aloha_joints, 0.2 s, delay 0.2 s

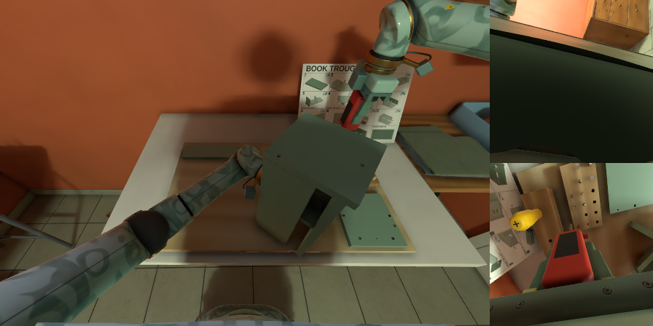R joints 116 40 -110 75 -107 103 -89, 578 -296 254, 2 1 -100, -100 2 -2, 42. L joints 47 -3 -53 65 -91 98 -27, 348 -164 166, -64 -77 1, -1 0 -100, 15. Torso joints 324. Base. Head 0 50. Camera 148 -1 556, 64 0 -77, 0 -100 0
[0.824, -0.051, -0.928, 1.134, -1.583, 1.706, -0.468, 0.13, 2.017, 0.704, -1.914, 1.303, -1.870, 1.792, -1.556, 0.38, 0.324, 0.000, 0.000, 0.000, 0.003, 0.872]

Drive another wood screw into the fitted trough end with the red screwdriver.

[0.821, -0.052, -0.928, 1.128, -1.579, 1.709, -0.476, 0.00, 1.986, 0.753, -1.915, 1.377, -1.882, 1.752, -1.512, 0.29, 0.324, 0.000, 0.000, 0.000, 0.003, 0.872]
